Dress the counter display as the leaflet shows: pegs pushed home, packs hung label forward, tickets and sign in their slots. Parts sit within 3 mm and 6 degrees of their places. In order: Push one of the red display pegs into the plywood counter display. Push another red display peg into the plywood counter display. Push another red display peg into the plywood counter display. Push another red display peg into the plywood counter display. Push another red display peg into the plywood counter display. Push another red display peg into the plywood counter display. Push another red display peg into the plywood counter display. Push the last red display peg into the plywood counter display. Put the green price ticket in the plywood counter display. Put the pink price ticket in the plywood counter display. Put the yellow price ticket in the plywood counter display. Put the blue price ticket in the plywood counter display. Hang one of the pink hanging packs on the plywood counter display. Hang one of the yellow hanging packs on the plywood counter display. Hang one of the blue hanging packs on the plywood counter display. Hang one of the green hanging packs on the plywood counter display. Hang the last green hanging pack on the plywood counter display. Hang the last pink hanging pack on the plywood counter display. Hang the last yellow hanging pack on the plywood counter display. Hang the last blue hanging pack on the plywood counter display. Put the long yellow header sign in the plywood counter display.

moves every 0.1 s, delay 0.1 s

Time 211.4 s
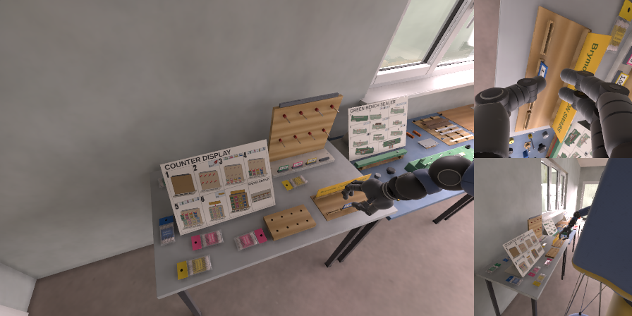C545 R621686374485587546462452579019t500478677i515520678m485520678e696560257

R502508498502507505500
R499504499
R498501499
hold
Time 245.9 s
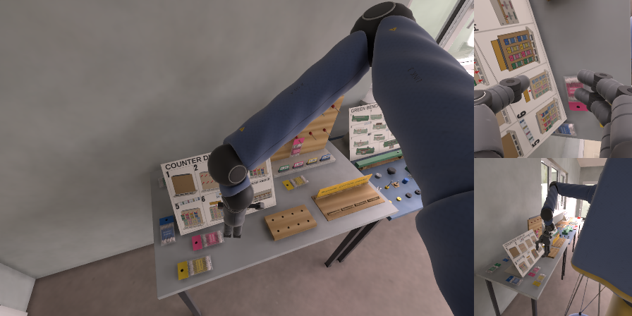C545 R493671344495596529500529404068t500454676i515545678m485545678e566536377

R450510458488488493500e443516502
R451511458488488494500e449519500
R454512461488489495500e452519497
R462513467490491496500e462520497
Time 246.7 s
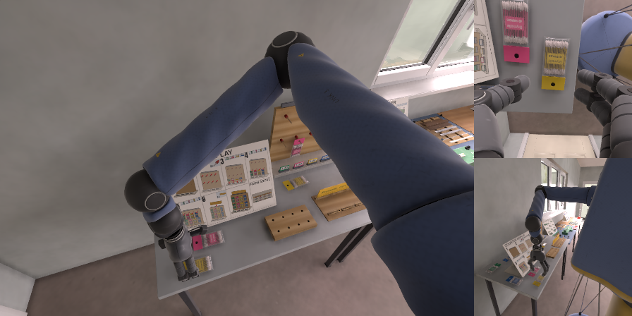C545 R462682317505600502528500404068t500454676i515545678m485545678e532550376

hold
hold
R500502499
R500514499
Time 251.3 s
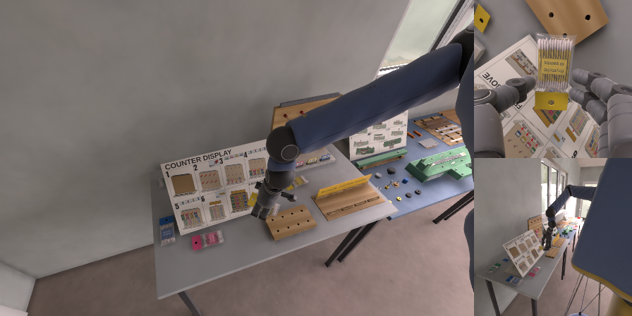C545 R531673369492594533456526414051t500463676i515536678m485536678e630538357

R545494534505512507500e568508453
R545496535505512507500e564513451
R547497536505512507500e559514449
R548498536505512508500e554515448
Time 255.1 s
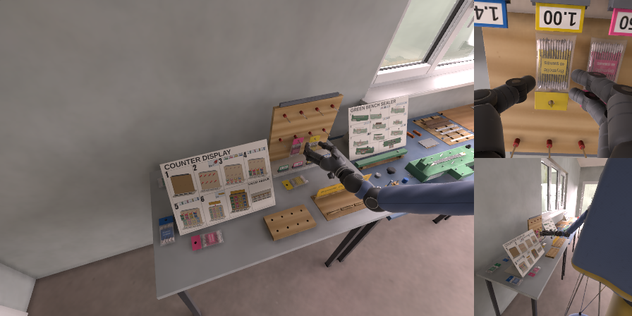C545 R597674444468507594405501468051t500463676i515536678m485536678e674588309

hold
hold
Rt500506499i500496499m500496499
Rt500502500i500499500m500499500
Rt500499500i500501500m500501500
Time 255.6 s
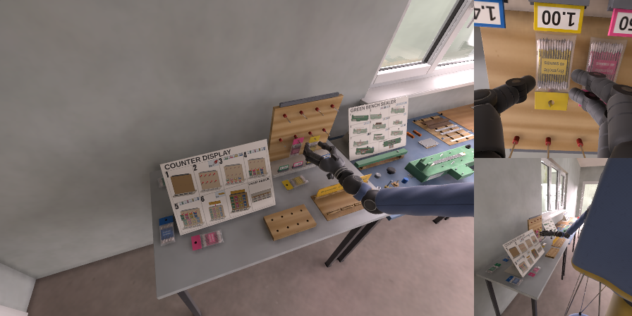C545 R597674444468506595405501468053t500461677i515537678m485537678e674588309

Rt500498500i500502500m500502500
Rt500497500i500503500m500503500
Rt500496500i500504500m500504500
Rt500496500i500504500m500504500
hold
Ri500502500
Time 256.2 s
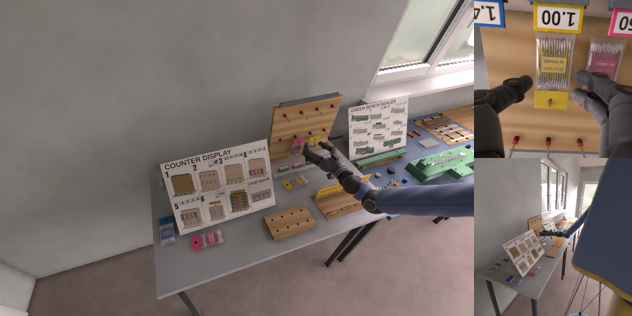C545 R597674444468506595405501468061t500457677i515541678m485541678e674588309

hold
hold
R500498497
R501498494
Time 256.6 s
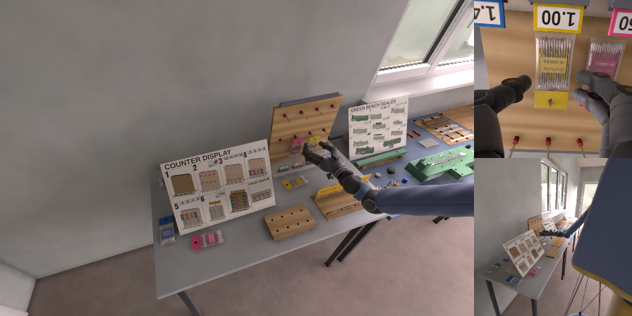C545 R597674444468506595405501468063t500456677i515542678m485542678e674588309

hold
hold
hold
hold
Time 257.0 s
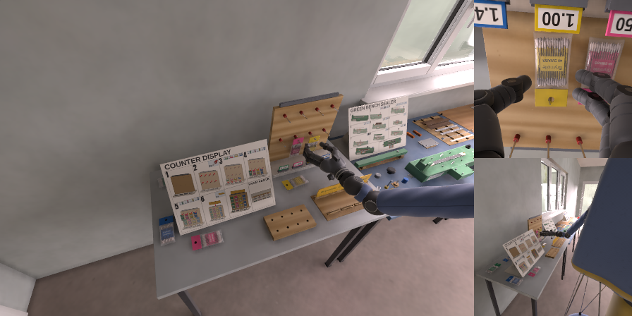C545 R597674443468506595405501468063t500456677i515542678m485542678e675588309

R501497494t500505500i500495500m500495500
R502496491t500512500i500488500m500489500
R502492492501500500500t500512500i500488500m500488500
R500487497502500501500t500512500i500488500m500489500e501497500
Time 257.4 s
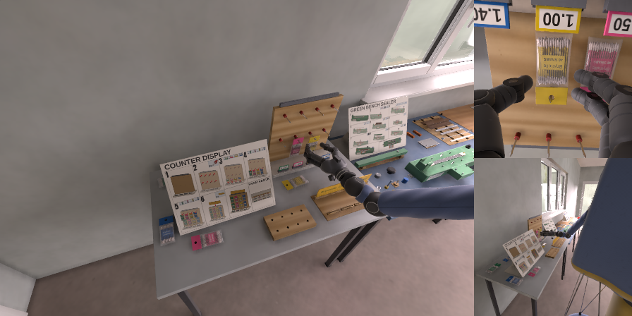C545 R598674441468506595405501468050t500463677i515536678m485536678e676587307

R499486499502500501500t500503500i500498500m500498500e501497500
R498486500502499501500t500504499i500497499m500498500e501497500
R499486499t500503500i500497500m500497500
R500485499502500500500t500505500i500495500m500496500
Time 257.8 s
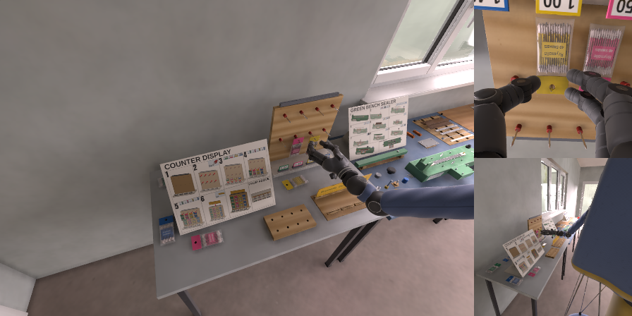C545 R598668441467503594405500467036t500471676i515529678m485530678e677585306

R500486500502500500500m500496500
R499488501502500501500t500501500i500500501m500501500
R498492502t500503499i500498499m500498499
R497496503t500501500i500498500m500497500
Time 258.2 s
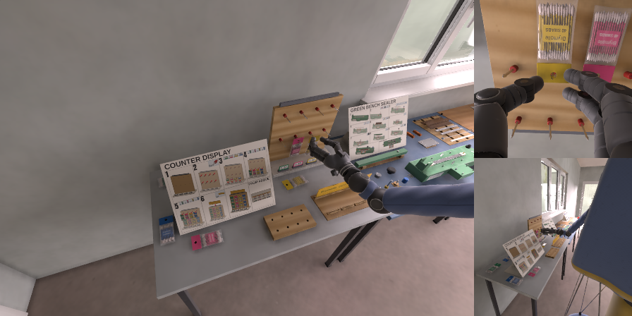C545 R598663441468501595405500468028t500475676i515525678m485526678e678584305

R497497504t500502499m500498500
R498498504t500504499i500496499m500497500
R498498504t500499500i500499500m500499500
R497498504t500498501
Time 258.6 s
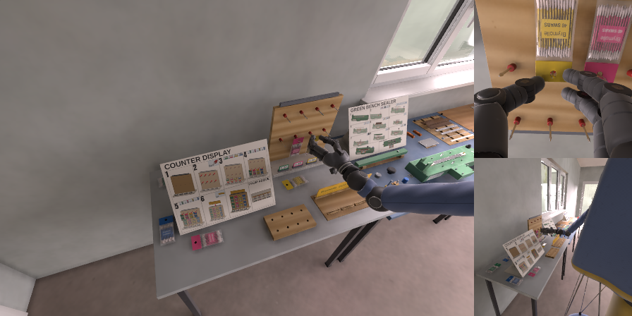C545 R597663444468500595405500468023t500478675i515522678m485524677e677584307

R497498504i500501501m500500501
R498498504
R498498502
R498498501
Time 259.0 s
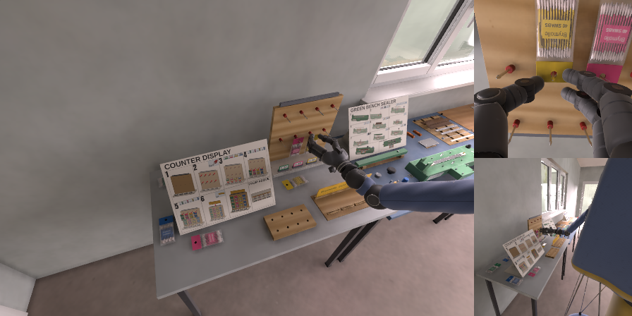C545 R597663446468500595405500468026t500475677i515523678m485524678e676585308

hold
hold
R499498497
R500498495
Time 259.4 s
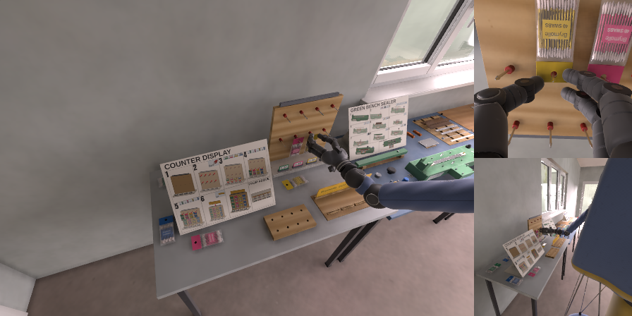C545 R597663446468500595405500468026t500475677i515523678m485523678e676585308

hold
hold
hold
R503498488t500492500i500508500m500508500e503497496
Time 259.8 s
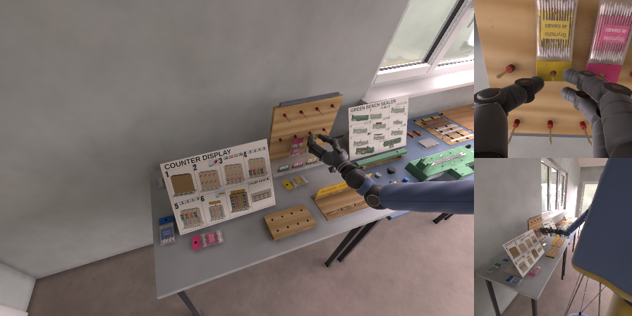C545 R597663445468500595405500468026t500475677i515523678m485523678e676585307

R505496476499500499500t500484500i500517500m500516500
R496487470491500496500t500480500i500521500m500521500
R482475470483499494500
R467464472480499493500
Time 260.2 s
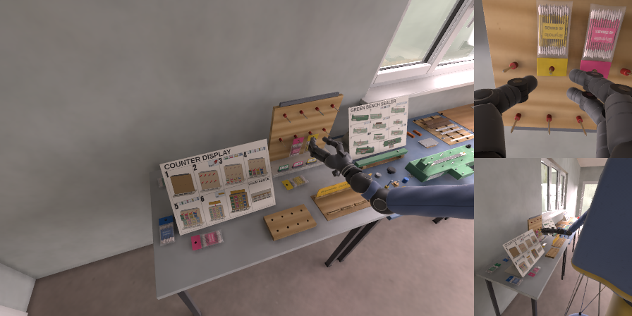C545 R596660435468510594405501468058t500459677i515539679m485539679e683575297

R456460473481499493500
R451460476482499493500e506469493
R451462478483499494500e500471505
R453466480484499494500e496473515
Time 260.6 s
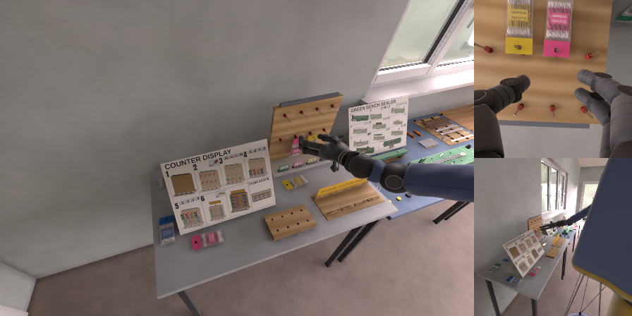C545 R578645425470537588405501468068t500454677i515545678m485545678e687563294

R455470482485499494500e488476526
R454474484486499495500e482474538
R453477486485499495500e473468550
R451480486484499494500e463463558
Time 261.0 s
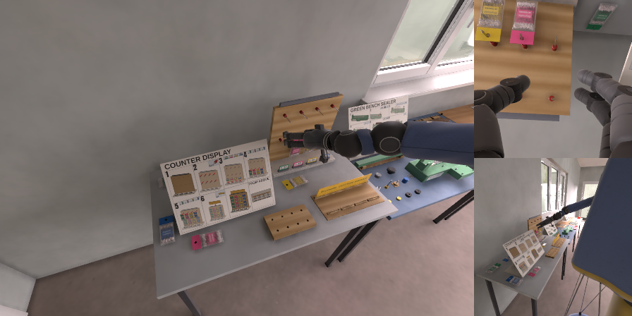C545 R559634417472556578406500467068t500454677i515545678m485545678e679552309

R452483488485500494500e456467562
R453487490485501494500e450466560
R454489491485501494500e446465557
R453490491486501494500e442465553
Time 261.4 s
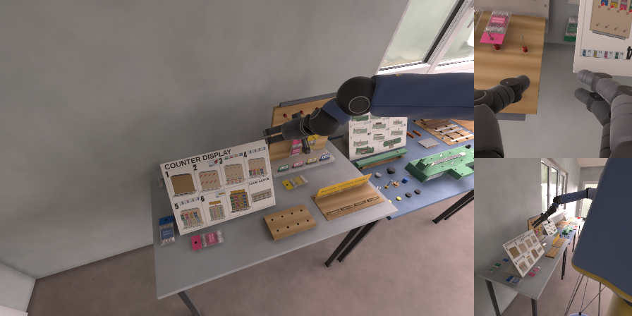C545 R539629412477573564406500466068t500454677i515545678m485545678e659537334

R451491492486500494500e438468549
R449493492485500494500e435472545
R447492494484500494500e432475541
R445492495484500494500e430478537
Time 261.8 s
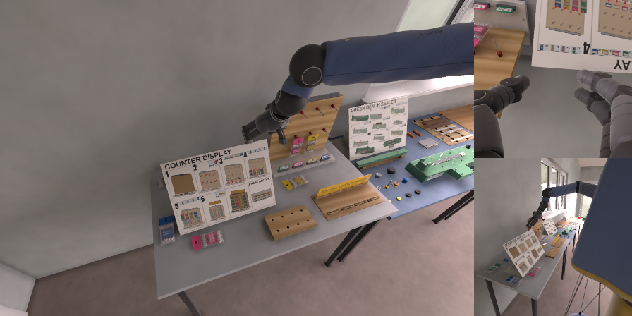C545 R519626408483586548406500466068t500454677i515545678m485545678e632524353

R443492496484500494500e430481533
R443493496484500494500e429486529
R444493500483500493500e427491526
R447494503482500493500e425495522
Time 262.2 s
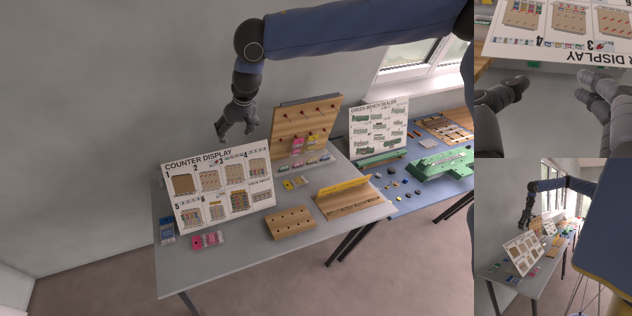C545 R496624407491596525406500466068t500454677i515545678m485545678e601517366

R458497507482501493500e432492515
R472501510484500494500e443488508
R486499507491500497500e466491503
R496498502e488498501
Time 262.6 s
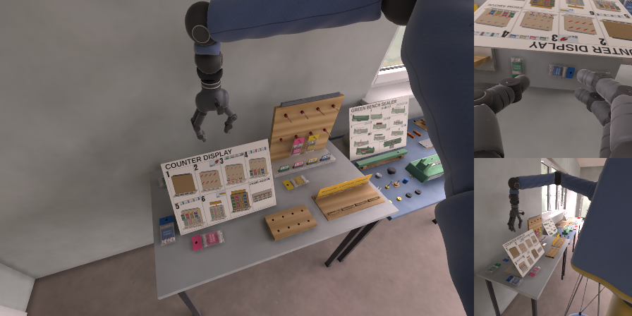C545 R480623410500600500406500466068t500454677i515545678m485545678e578512370

Re499502501
hold
hold
R497500499
